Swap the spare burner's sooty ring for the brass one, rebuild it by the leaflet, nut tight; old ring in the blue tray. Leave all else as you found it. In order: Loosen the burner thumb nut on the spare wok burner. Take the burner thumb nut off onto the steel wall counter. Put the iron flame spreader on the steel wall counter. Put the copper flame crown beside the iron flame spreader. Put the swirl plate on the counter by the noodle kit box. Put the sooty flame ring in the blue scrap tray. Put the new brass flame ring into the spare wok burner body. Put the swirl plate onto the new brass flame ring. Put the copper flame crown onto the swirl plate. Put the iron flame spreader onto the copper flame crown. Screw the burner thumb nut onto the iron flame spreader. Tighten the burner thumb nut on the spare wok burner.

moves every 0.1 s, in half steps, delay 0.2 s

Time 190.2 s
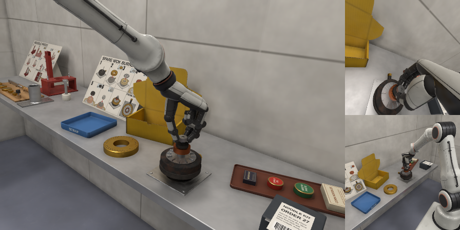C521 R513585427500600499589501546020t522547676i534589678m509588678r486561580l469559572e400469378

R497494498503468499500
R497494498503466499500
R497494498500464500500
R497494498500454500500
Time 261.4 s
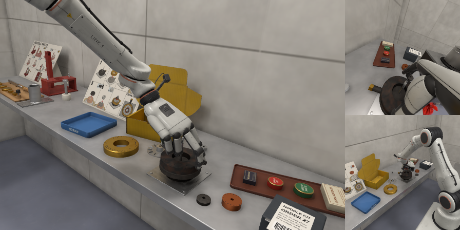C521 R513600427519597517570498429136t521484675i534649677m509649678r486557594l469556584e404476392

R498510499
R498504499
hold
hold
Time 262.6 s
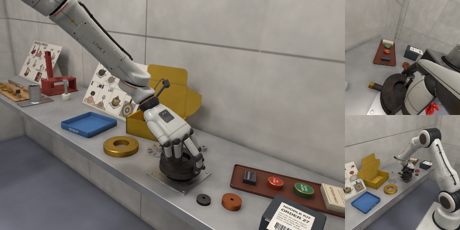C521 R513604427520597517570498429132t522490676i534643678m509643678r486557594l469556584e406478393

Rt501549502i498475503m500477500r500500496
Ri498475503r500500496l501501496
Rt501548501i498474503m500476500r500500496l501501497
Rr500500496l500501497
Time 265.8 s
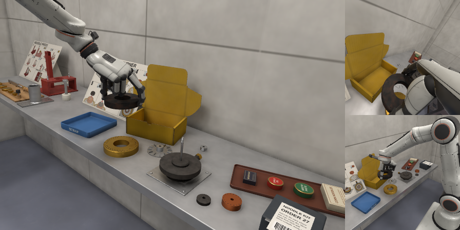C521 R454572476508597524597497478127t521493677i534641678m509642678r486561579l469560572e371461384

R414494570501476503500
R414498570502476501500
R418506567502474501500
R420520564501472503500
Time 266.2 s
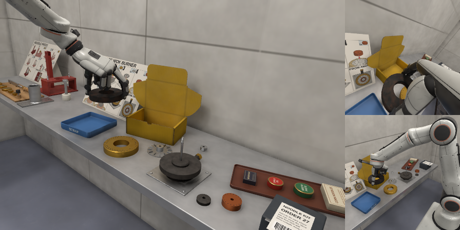C521 R435572492504597525600497494127t521493677i534641678m509642678r486561579l469560572e368461387

R427540559501474503500
R437562551502482501500
R451580539503490502500
R470588524
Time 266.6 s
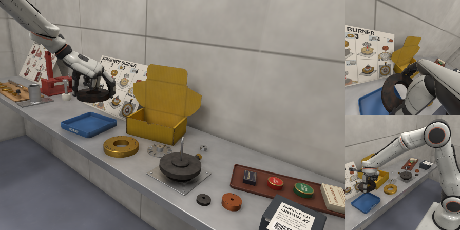C521 R417582507499597525599497514127t522493677i534641678m509641678r486561579l469560572e366465397

R485580510
R495554501
R501528498
R502510497
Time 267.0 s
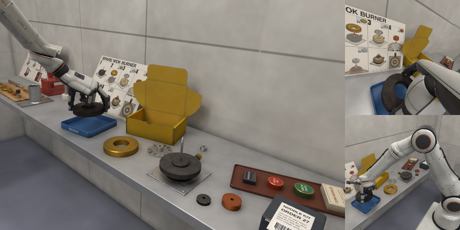C521 R412598511498597525599498516127t522493677i534641678m509641678r486561579l469560572e366469406

R502504497
hold
R502496497
hold
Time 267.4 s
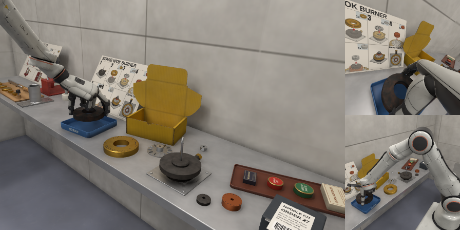C521 R412602511498597526599498516127t521493677i534641678m509641678r486561579l469560572e367471409

hold
hold
hold
hold
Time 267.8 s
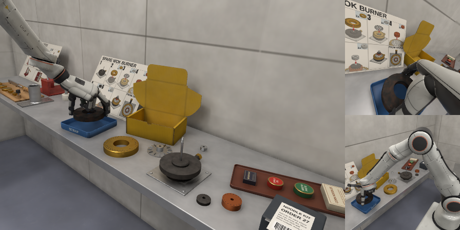C521 R412602511498597526599498516127t521493677i534641678m509641678r486561579l469560572e367472409

R503492495
hold
hold
hold
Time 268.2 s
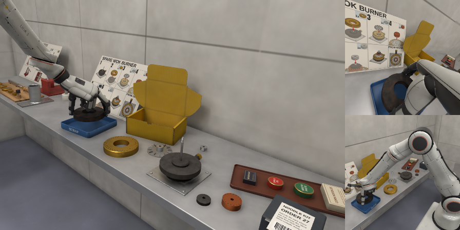C521 R412602511498597526599498516127t521493677i534641678m509641678r486561579l469560572e367471409

R502510492
R507528488
R507544488
R503544495500500500500
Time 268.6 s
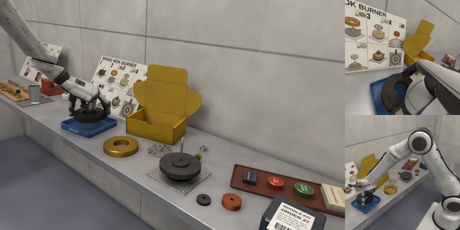C521 R413606510498597526599498516127t522493677i534641678m509641678r486561579l469560572e368473411

R499536497
R499518497
R499504495
hold
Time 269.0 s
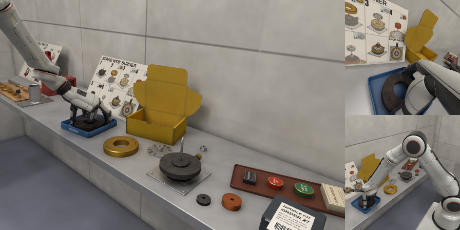C521 R413614510498597526599498516127t522493677i534641678m509641678r486561579l469560572e369476415

R500500496
hold
R500504496t502535502i498481502m500482500
Rt500512502i499494501m500494500
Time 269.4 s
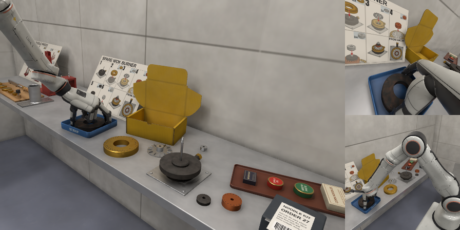C521 R413614510498597526599497516127t522493677i534641678m509642678r486561579l469560572e369476416

R500498496t500499500i500501500m500501500
R500486496501504503500i500501500m500502500
R502466497502508501500t500499500i500502500m500502500
R499436497500512500500t500499500m500502500
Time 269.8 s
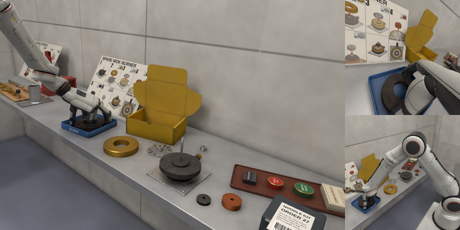C521 R413614510498597525599498516131t522491676i534643677m509643678r486561579l469560572e369476416

R503416495500516500500t500496499i500503500m500505500r500499502l500499502
R515410483499520502500t500495499i499503500m500505500r501496504
R528412468499522502500i499503499r500498508l501497507
R546432450499524502500r500499506l502496506
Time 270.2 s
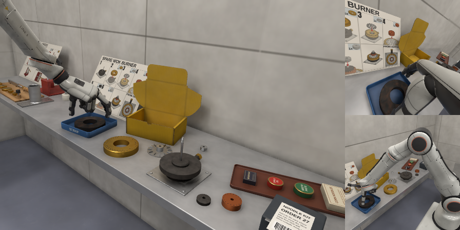C521 R414600509501596526600498505136t522488676i534647677m509647678r486560581l469559573e367472410

R561458436500524500500i500501500r500500504l501498507
R571480428500522500500t499500500r500500503l500499505
R573492425498520499500r500500503l500501504
R573498425498520499500r500500503l501500502
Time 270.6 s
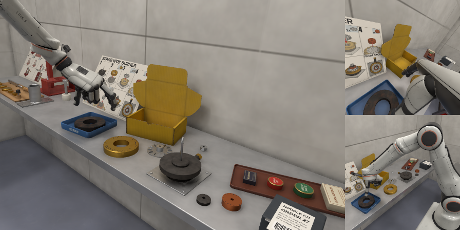C521 R427587496505596526599499486136t522485675i533648677m509649678r486557589l469555582e368466398

R573500425498520499500r500500503
R572504426498520499500r500500503
R570514425498520499500
R567530431498522499500
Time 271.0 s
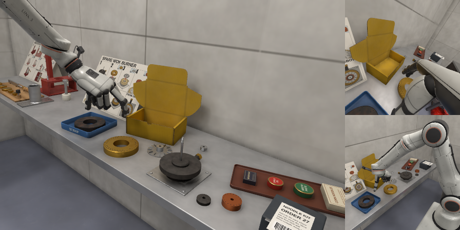C521 R441588482508597525596499474136t521485675i534649677m509649678r486557593l470555584e370464394

R560546438498520499500
R544564454499514497500
R527570470
R512556484
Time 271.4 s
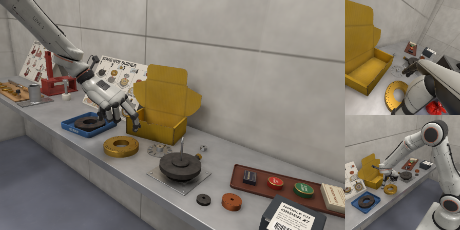C521 R455596468511597523592499460136t521485675i534649677m509649678r486557594l470555584e376465394

R504534493
R499518497
R498510499
R498504499500500500500
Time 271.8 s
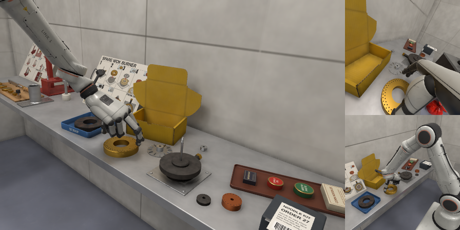C521 R457607465512597523591498459136t521485675i534649677m509649678r486557594l470555584e381469400

hold
hold
hold
hold
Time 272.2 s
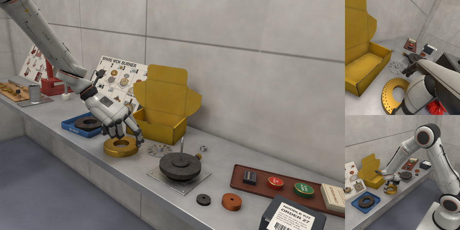C521 R457607465512597523591498459136t521485675i534649677m509649678r486557594l470555584e381470401

hold
R498500499
hold
hold
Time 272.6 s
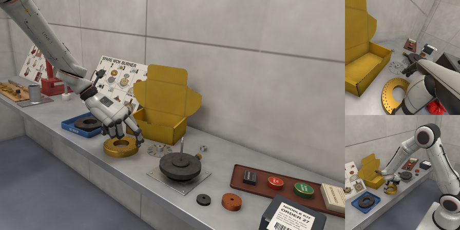C521 R457607465512597523591498459136t521485675i534649677m509649678r486557594l470555584e381470401

hold
R500508496
R499518495
R499524495
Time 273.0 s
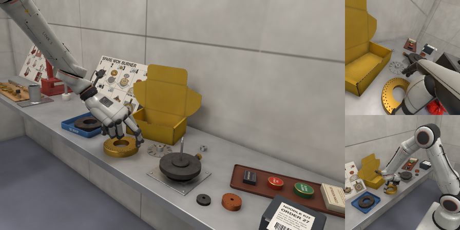C521 R457608465512597523591498459136t521485675i534649677m509649678r486557594l470555584e381470401

R499524497
R499524497
R498518499
R498510499
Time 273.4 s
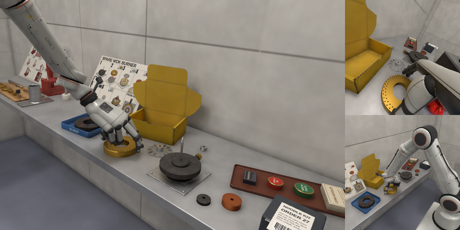C521 R457613465512597523591498459136t521485675i534649677m509649678r486557594l470555584e383472404

hold
hold
Rt500502501i500495501m499496501
Rt500504501i500492501m499494500
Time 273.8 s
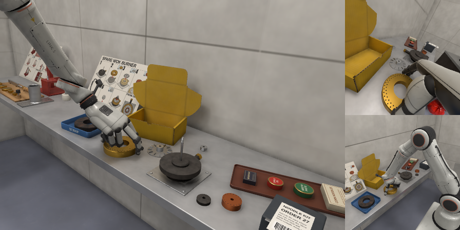C521 R457615465513597523591498459136t521485675i534649677m510649677r486557594l470555584e384473405

Rt500506501
Rt500506501i500500501m500494500
Rt500501501m500493501
hold
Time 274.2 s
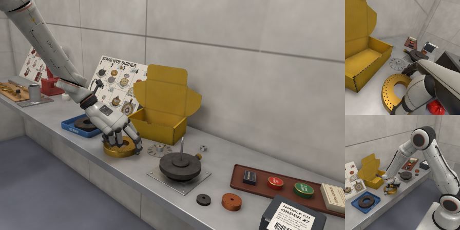C521 R457615465513597523591498459136t521487676i534644678m509645677r486557594l470555584e384473405

Rt500508503i499494502r500500499
Rt500526505i499487503m500487501r500500496l500501497
Rt501544505i499479504m499479500l501500496
Rt501547505i499477504m499477500r500500496l501501496
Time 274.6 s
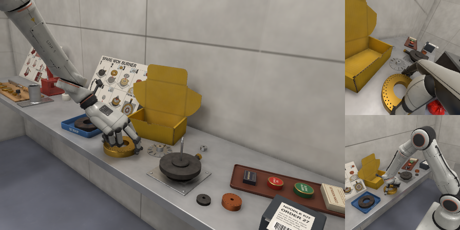C521 R457615465513597523591497459133t521489676i534644679m509643678r486557593l470555584e384473405

Rt501546504m499476500r500500496l501501496
Ri498477504r500500496
Rr499501496l500501497
Rr499501496l500501497
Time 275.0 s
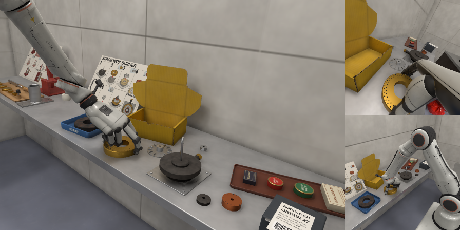C521 R457615465513597523591497459129t522492678i534643679m509642678r486557587l470557578e384473405

R499498497
R499490497r500501496l500501497
R499476497502502501500
R501448498502504501500
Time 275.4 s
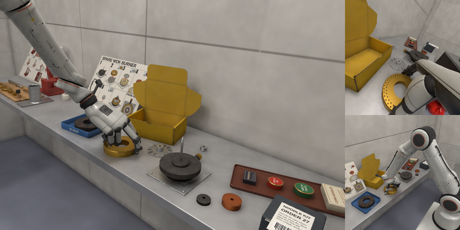C521 R457615465513597522591497459129t521493678i534643679m508642678r486558582l469558574e384473405

R501422498502506501500t501543503m501475500r500502499l500501499
R501398498500508500500
R502388497500510500500
R511384493500512500500r499501499
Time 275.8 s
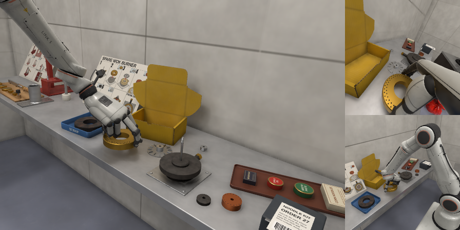C521 R457601464514597522589498455129t520493678i534643679m508643678r486560580l469560573e379468398

R524390484500512500500
R543402470500512500500
R562418458500514500500
R577444448500514500500
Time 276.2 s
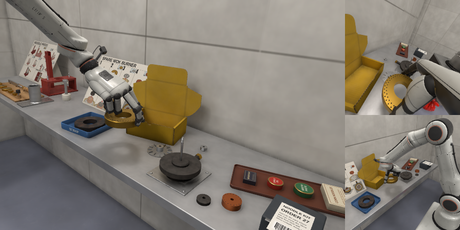C521 R460582462515596521585498448129t520493677i534643679m508642678r485561580l469560572e375463390

R585464444500512500500
R587480440498510499500
R590488439499510497500
R588492438499512497500
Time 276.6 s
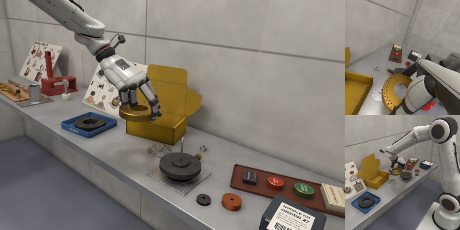C521 R478572451516597520580499440129t520493678i534643679m508642678r485561580l469560572e377462385

R588492438499512497500t503543503i498477503
R590492439499510497500
R586494442500510496500
R575500449500510496500
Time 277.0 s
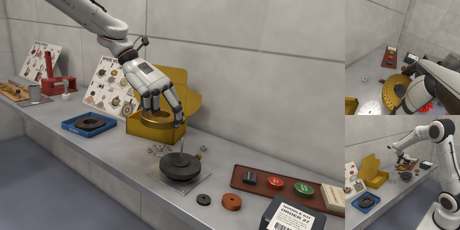C521 R500572436517597518575500433128t520493677i534642679m508642678r485561580l469560572e387466385

R559510460499508497500
R535518477
R513520489
R499510497
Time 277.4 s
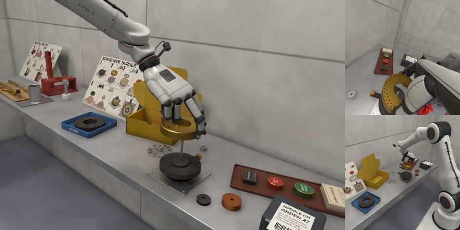C521 R513576428517597518571500430128t521493678i534642678m508642678r485561580l469560572e395469386

hold
hold
R498490499499502497500i497477504
R498492499
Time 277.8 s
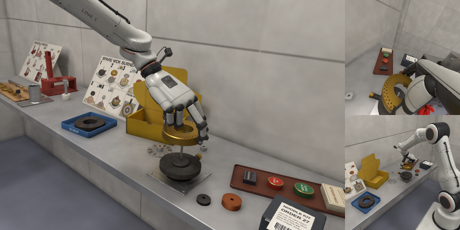C521 R513578427519597517571499430128t521493677i534642678m508642678r485561580l469560572e396470386

hold
hold
hold
hold
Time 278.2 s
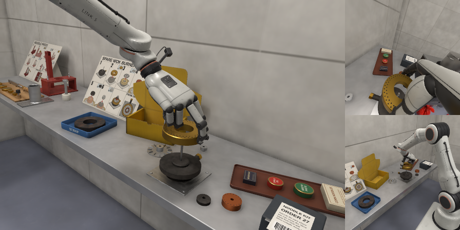C521 R513578427520597517570498429128t521493678i533643679m508642678r485561580l469560572e396470387

R496492500
hold
hold
R498492499
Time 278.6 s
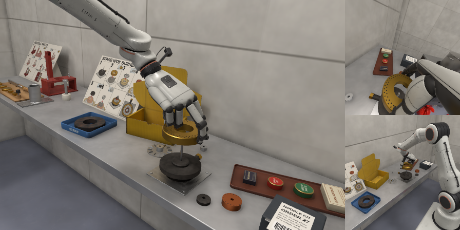C521 R513578427520597517570498429128t521493678i533643679m508642678r485561580l469560572e396470387

hold
R498502499
R497522498
R497546498
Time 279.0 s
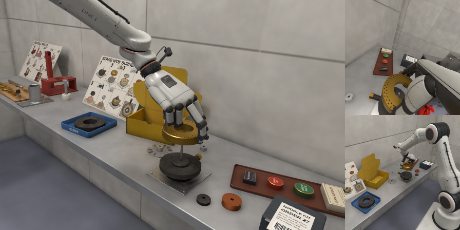C521 R513578428520597517570498429128t521493678i533643679m508642678r485561580l469560572e396470387

R497562501
R497568501t502542504i498476504
R497564501
R498546499
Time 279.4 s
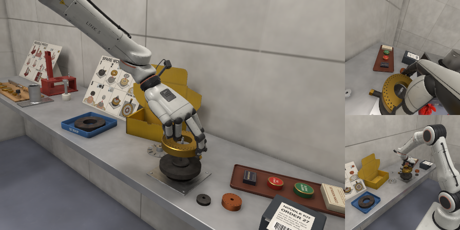C521 R513590428520597517570498429128t521493678i533643679m508642678r485561580l469560572e400473389

R498530499500500500500
R498520499
R497518498
R497512498
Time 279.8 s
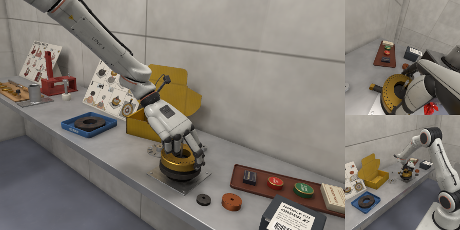C521 R513602428519597517571498429129t521491677i534642679m508641678r485561580l469560572e405478393

hold
hold
hold
R498502499t501521504i498489503m501488501
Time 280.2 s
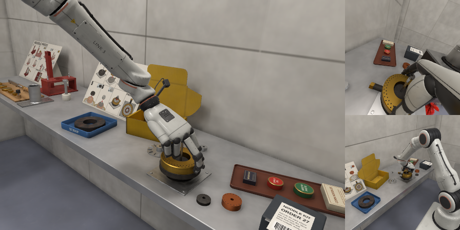C521 R513604428520597516571497429129t521491677i534642679m508641678r485561580l469560572e406478394

R498500499t499500500i500499500m500499500
R497488498t500499500i500501500m500501500
R497470498i500501500m500502500
R497444498t501500500i500503499m500502500
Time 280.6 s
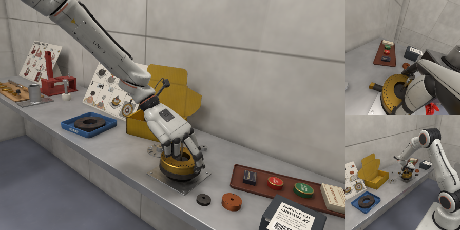C521 R514604428520597516570497429132t520489676i534643679m508642678r485561580l469560572e406479394

R498424499t500498499i500503499m500503500
R498418499t500497499i500504499m500505500r500497504l500500503
R498422499t500496499i500503499r500497509l501497507
R498442499t501497499i500502499r500497509l502495506
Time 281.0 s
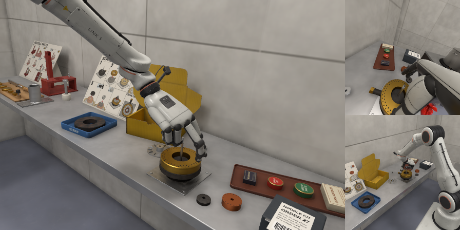C521 R513591428520597517570498429136t521488676i534645678m508645678r485560580l469560572e402474391

R498462499m501501499r500500503l501498506
R498480499i500504499r500500503
Rt500499500r500500503l500501504
hold
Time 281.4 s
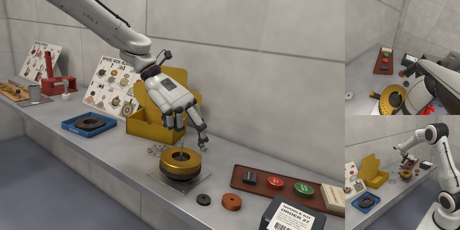C521 R513580428519597517571498429136t521485675i534644678m509649678r486557589l469556581e397471387

Rr500500503l501499502
hold
Ri499500500m500499500
Ri496500500m499482501
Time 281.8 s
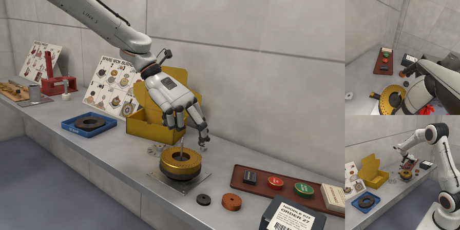C521 R513580428519597517571498429136t521484675i534648677m509649678r486557593l470556584e397471387

Ri492500500m497440483
Ri490500499m499421448
Rm501443438
Ri496500500m502478457
